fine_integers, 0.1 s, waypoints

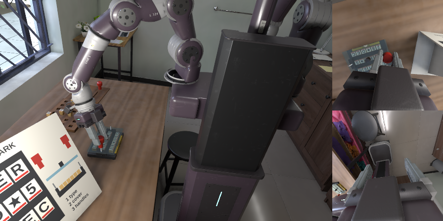R 306 -167 280, 0 0 -100, 0 -100 0, 94. L -111 457 94, -17 -37 -92, -90 43 -1, 29. Base. Camera -739 223 661, 84 1 -54, 8 -99 10
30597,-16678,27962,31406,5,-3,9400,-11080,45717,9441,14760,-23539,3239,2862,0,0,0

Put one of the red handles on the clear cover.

30523,-16697,27945,31417,4,-8,9400,-11250,45513,9241,14719,-23598,3121,2311,-11,-19,-1
